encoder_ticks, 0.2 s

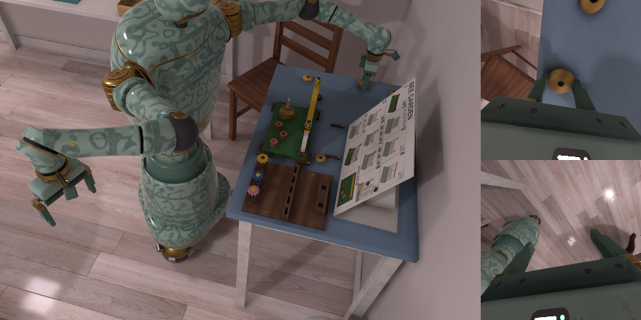R joints 115 10 70 113 27 126 9, 242 -565 227, 0 0 -100, 0 -100 0, 110. L joints 105 61 -115 49 132 -89 33, 534 596 14, -1 0 -100, 36 -93 0, 47. Torso joints 243. Base. Camera 877 -776 1038, -37 54 -76, 81 59 3
3352,2164,2845,3329,2353,3484,2146,110,3244,2741,740,2610,3552,1037,2427,47,243,0,0,2048

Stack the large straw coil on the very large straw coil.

3353,2165,2845,3328,2353,3483,2146,110,3314,2781,738,2709,3534,981,2511,37,244,0,0,2048
